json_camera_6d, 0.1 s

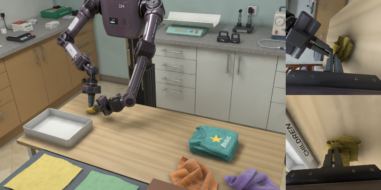R -316 63 1896, -6 99 8, 64 -3 77, 5. L -284 67 1871, -67 6 74, 44 84 33, 2. Base. Camera 985, -5 -88 -47
{"right": {"position": [-0.316, 0.063, 1.896], "rotation": [-0.764, -0.097, 0.638, 0.643, -0.028, 0.765], "gripper": 0.005}, "left": {"position": [-0.284, 0.067, 1.871], "rotation": [0.596, -0.547, 0.588, 0.438, 0.835, 0.333], "gripper": 0.002}, "base": [0.000, 0.000, 0.000]}

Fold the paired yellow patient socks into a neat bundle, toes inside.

{"right": {"position": [-0.316, 0.063, 1.896], "rotation": [-0.764, -0.097, 0.638, 0.643, -0.028, 0.765], "gripper": 0.008}, "left": {"position": [-0.285, 0.066, 1.871], "rotation": [0.596, -0.546, 0.588, 0.437, 0.836, 0.333], "gripper": 0.012}, "base": [0.000, 0.000, 0.000]}
